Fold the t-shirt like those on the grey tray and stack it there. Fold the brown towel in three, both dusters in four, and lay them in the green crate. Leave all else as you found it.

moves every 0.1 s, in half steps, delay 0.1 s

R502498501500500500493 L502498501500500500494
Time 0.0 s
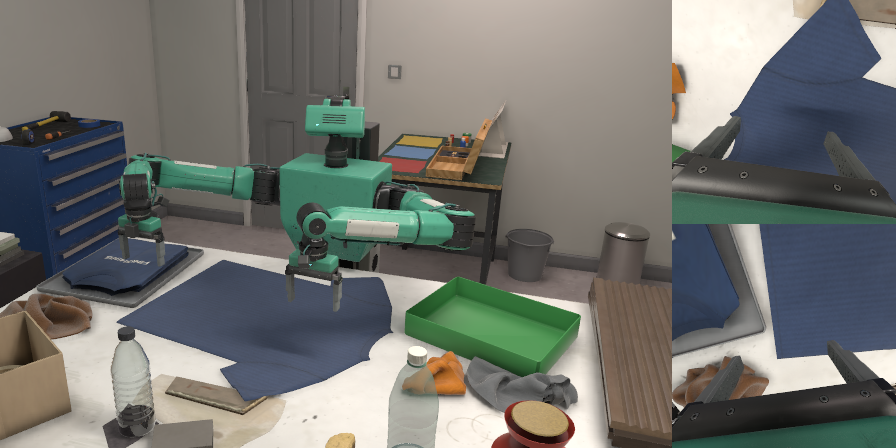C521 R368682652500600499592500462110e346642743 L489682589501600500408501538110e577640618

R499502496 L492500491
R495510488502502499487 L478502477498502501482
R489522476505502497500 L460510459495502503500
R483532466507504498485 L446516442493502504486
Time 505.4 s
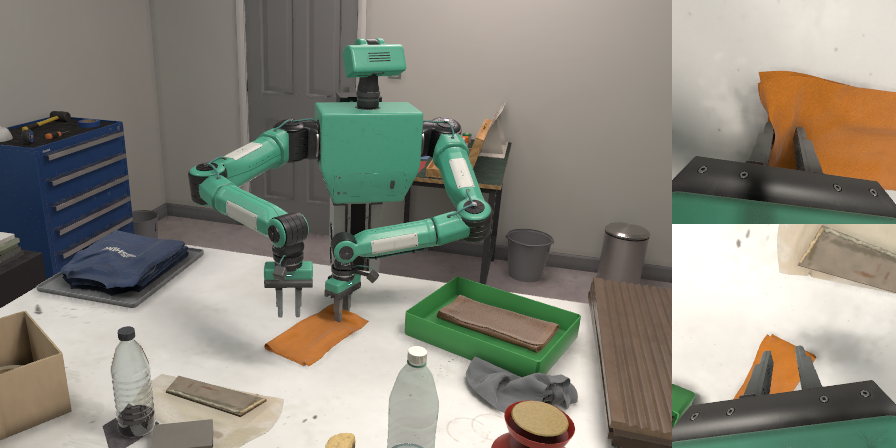C521 R476682577500600500400500495030e417623650 L508722644499600499439499421026e598650662

L497506495
L497506497499500502493
L497506497
L499506498500500500495
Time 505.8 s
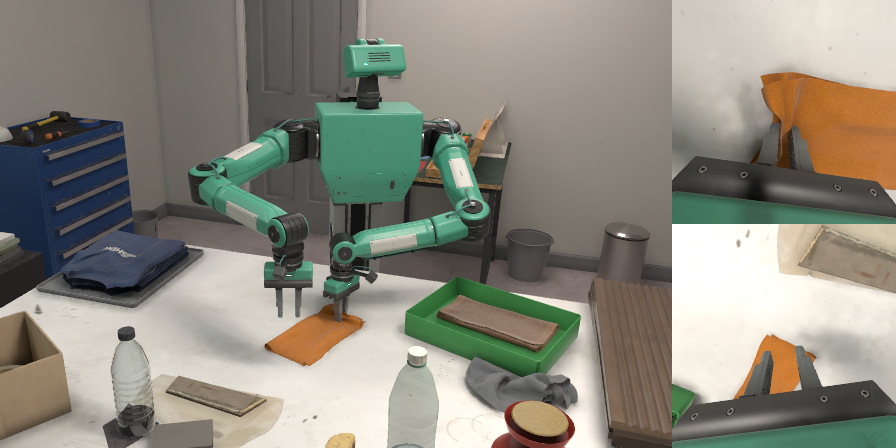C521 R476682577500600500400500495030e417623650 L507722643499600499439498421014e597650661

L497506495
L497506495500500500494
L497506495500500500494
L499506498
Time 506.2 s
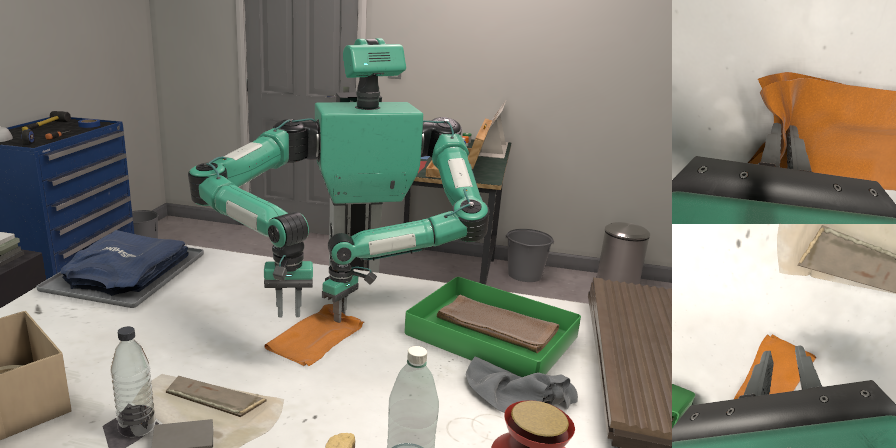C521 R476682577500600500400500495030e417623650 L506722642499600499439499421009e596650661

hold
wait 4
L500494500
L500482500
L499466498
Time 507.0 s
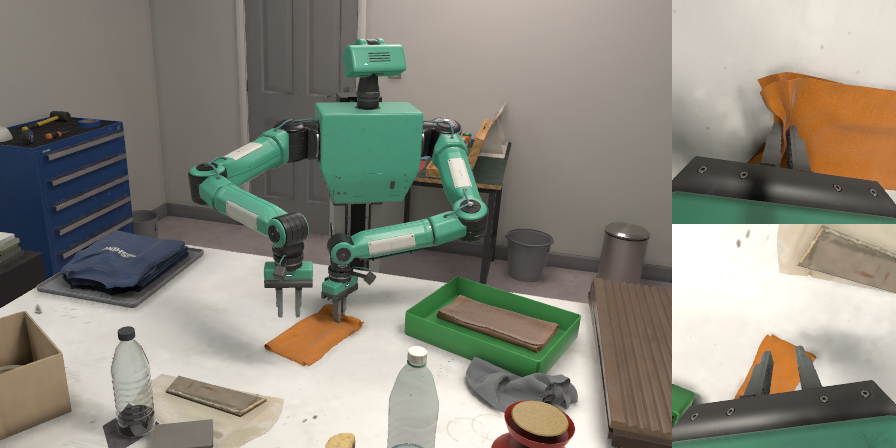C521 R476682577500600501400500495030e417623650 L506721642499600499439499421008e596649661

L499454496
L497450495501500498500
L494450492
L493452488
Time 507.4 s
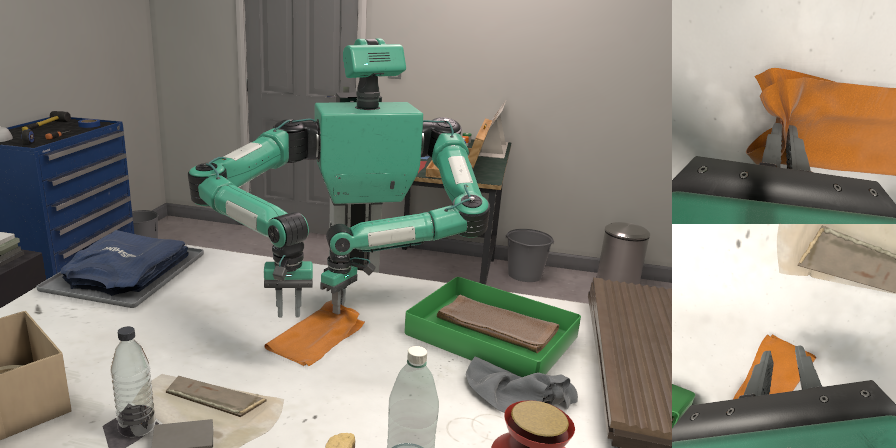C521 R476682577500600500400500495030e417623650 L505712640500600499439499421008e595643659

L491456487
L488456484
L486460483
L490468484
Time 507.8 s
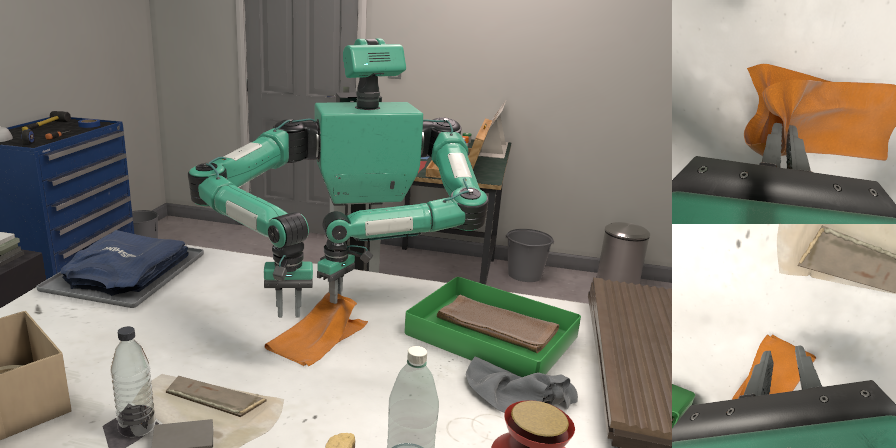C521 R476682577500600500400500495030e417623650 L502702636500600499439500421008e592638657

L493476489
L497486497
hold
hold
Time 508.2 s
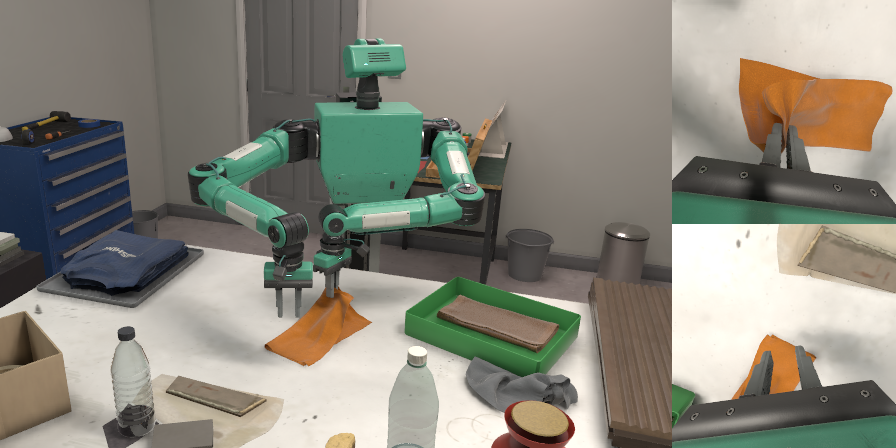C521 R476682577500600501400500495030e417623650 L501698634500600499439500421008e591636657

hold
hold
L506510508
L511522514
L513532519
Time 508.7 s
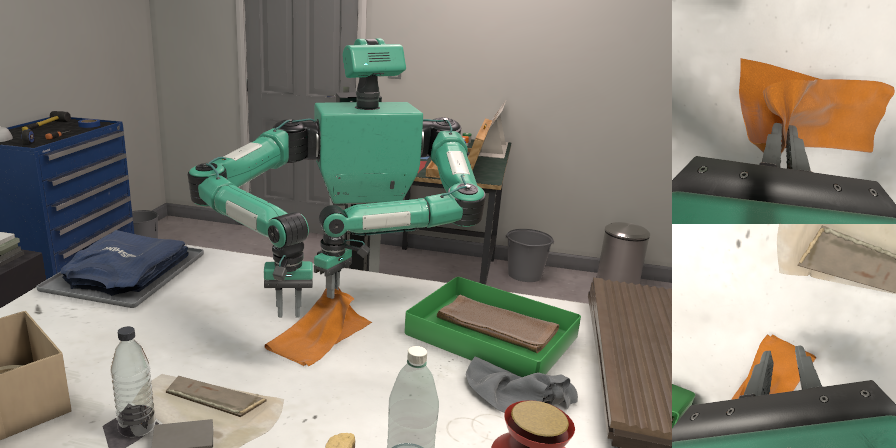C521 R476682577500600500400500495030e417623650 L502701635500600499439500421008e592638657

L516540522
L517544520
L515544519
L515544519
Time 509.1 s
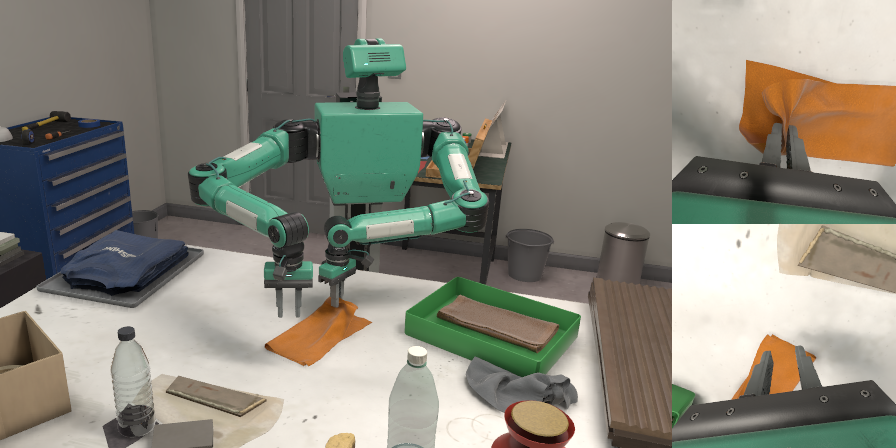C521 R476682577500600500400500495030e417623650 L505711639500600499439500421008e595643659

L514542515
L511534512
L509526511500500500510
L509514511
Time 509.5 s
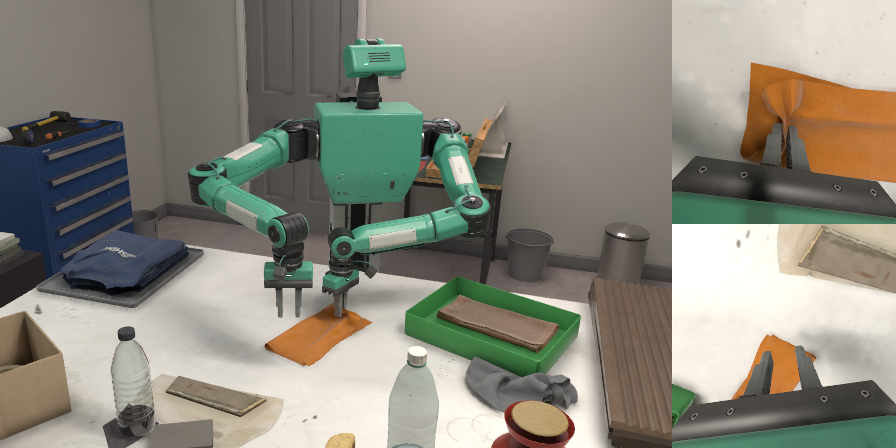C521 R476682577500600500400500495030e417623650 L507719642500600499439500421011e597647660

L511502514502500501521
L512498516505500497500
L513498519508500494512
L513500519509500492500
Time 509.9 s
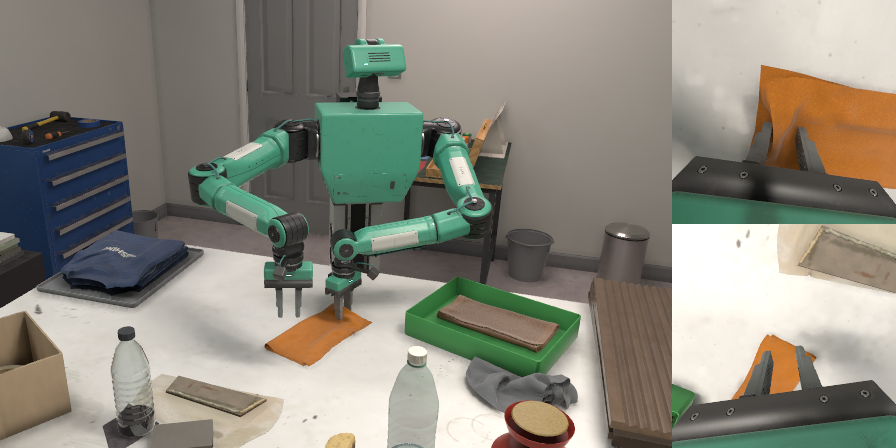C521 R476682577500600500400500495030e417623650 L509719645502600503439504421044e598648661

L515502521508498494506
L518502524
L522500525
L523500528
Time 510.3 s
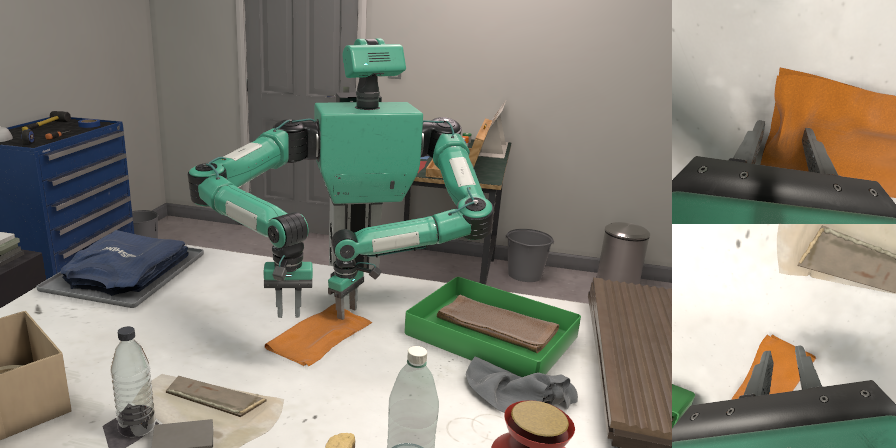C521 R476682577500600501400500495030e417623650 L513720649505600506440508421050e601648661

L522500530
L524500532
L522498530
L518490524
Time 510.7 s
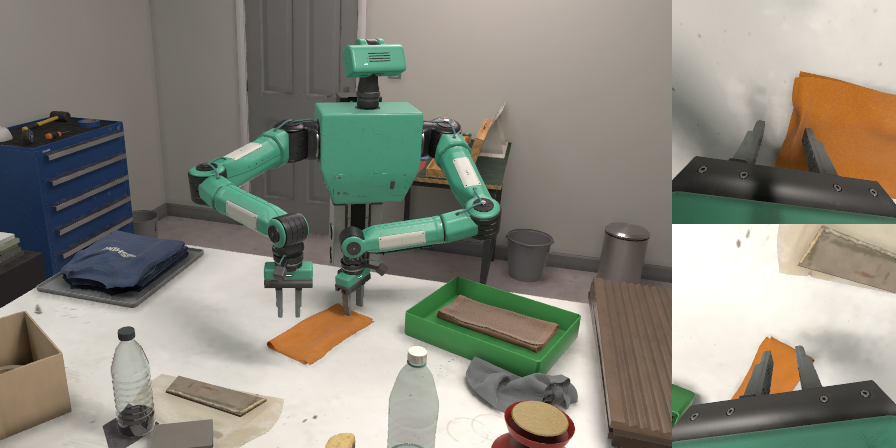C521 R476682577500600500400500495030e417623650 L518720656505600506440508421050e606649662

L514482517e514498502
L507470506e507490498
L504460495500500500503e502484494
L498458485498492501500e502484494
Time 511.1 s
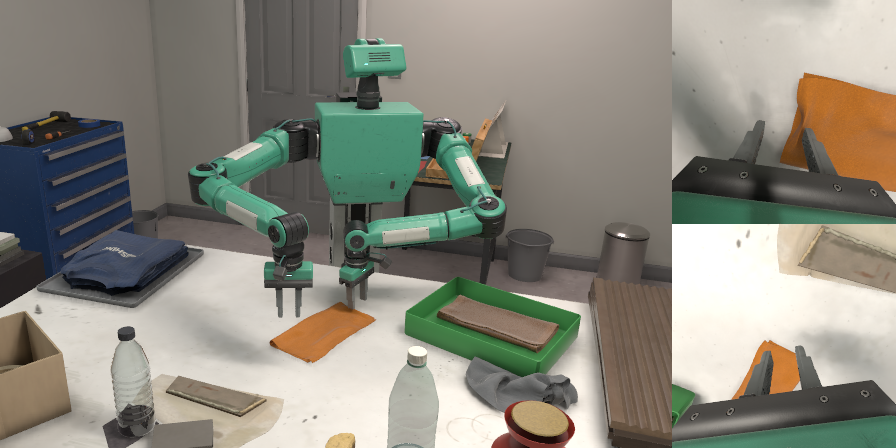C521 R476682577500600500400500495030e417623650 L519714657505600506440508421053e608646662

L497464482495484503500
L499478489495486503500
hold
hold
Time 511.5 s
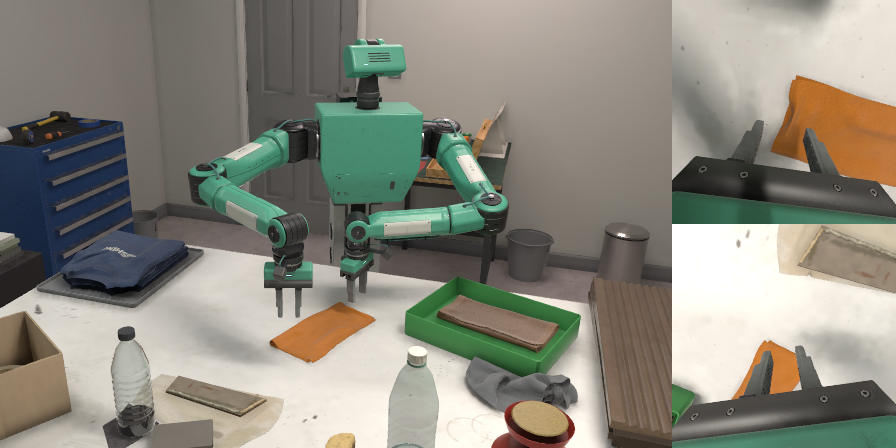C521 R476682577500600501400500495030e417623650 L519709654503600504447505416053e609644661

hold
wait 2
R495500515498496499500 L504494493501502502500
R488504532495492496504 L507490483503502505500
R479506550493486494500 L510484474502502507500
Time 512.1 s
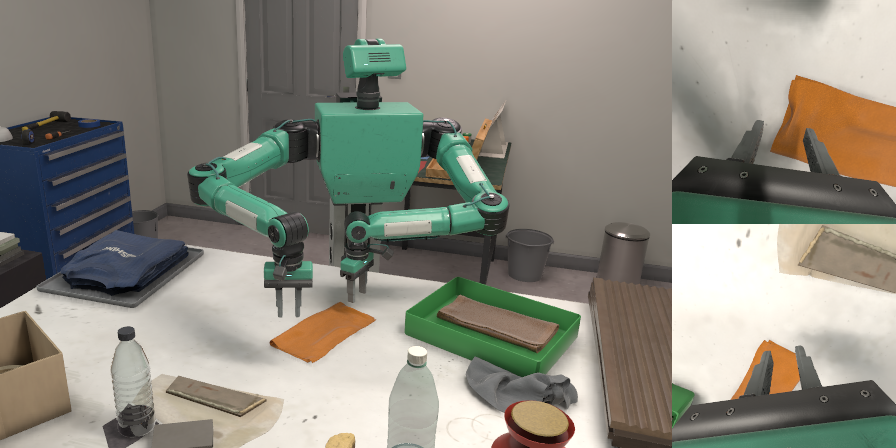C521 R475682579501600499400501493030e413624653 L519709652502600505446505416053e610644661

R474508565492480493503 L510482467503502509500
R472514573490476491500 L512480460505502512500
R475518578488474490503 L511482455506502514500
R479518577486472490500 L507484454506502514500
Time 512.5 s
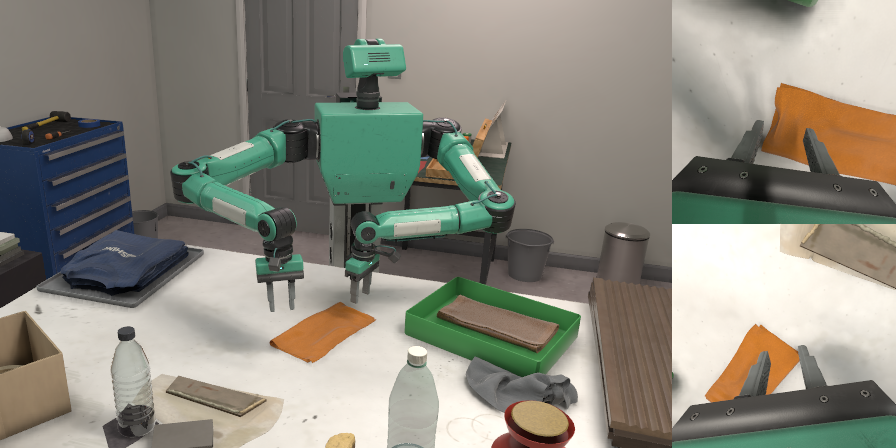C521 R469685593507599493403506477040e397626666 L521705644494600508444504417053e615643662

R483520576489472488504 L507488456506502514500
R493522571489472488500 L502492459506502514500
R503524566488472490500 L497494461506502514500
R511526560488474492500 L492496464505502512500
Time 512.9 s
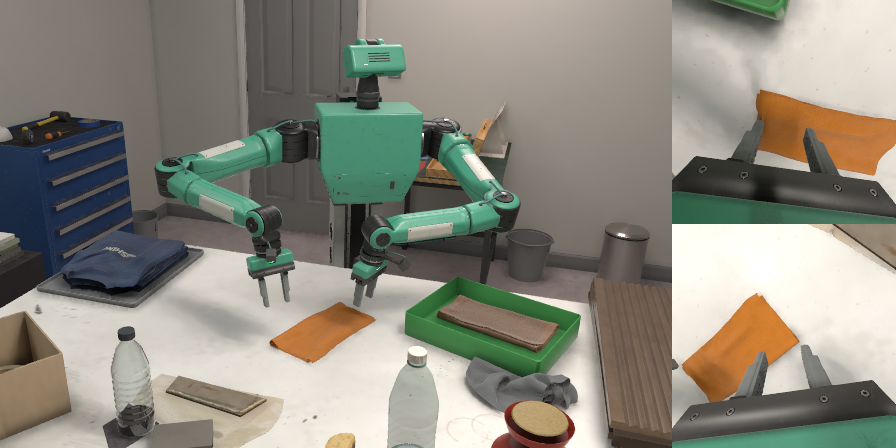C521 R466690609518597485411510456044e385627679 L522703634484598514443502418053e617644663

R518528558488476492503 L489500466505502512500
R521528554489478495500e484502525 L486504469507502512500
R524530553489480497500 L486508469507502511500
R528534552487480496500 L484512470505502510500
